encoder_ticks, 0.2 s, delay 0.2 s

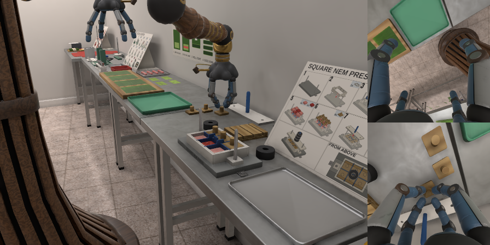R joints 20 30 -51 59 23 -79 19, 703 -157 49, 0 0 -100, 100 6 0, 28, tips 0 -24 179, 24 0 179, -1 24 179, -24 -1 179. L joints 80 53 -111 136 50 -104 148, 425 252 325, 0 0 -100, 0 -100 0, 195, tips 0 110 179, 110 0 179, 0 -110 179, -110 0 179. Torso joints 591. Base. Camera -236 -1057 424, 59 73 -34, 77 -63 -2
2272,2390,1472,2715,2310,1144,2263,28,0,-24,179,24,0,179,-1,24,179,-24,-1,179,2963,2652,786,3596,2618,870,3729,195,0,110,179,110,0,179,0,-110,179,-110,0,179,591,0,0,2048

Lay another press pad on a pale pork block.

2259,2395,1477,2679,2314,1173,2258,17,0,-19,179,19,0,179,0,18,179,-19,0,179,2963,2652,786,3596,2618,870,3729,195,0,110,179,110,0,179,0,-110,179,-110,0,179,591,0,0,2048
